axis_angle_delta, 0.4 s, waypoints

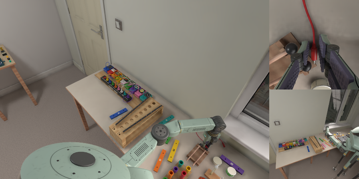R 609 -579 21, 0 0 -100, 24 -97 0, 18. Base. Camera 1 -143 1108, 71 6 -70, 7 -100 -1

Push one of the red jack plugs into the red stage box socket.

position: 0.0 0.0 -0.1; rotation: 0.05 -0.02 1.00 0.3; gripper: 0.7
base: 0.0 0.0 0.0
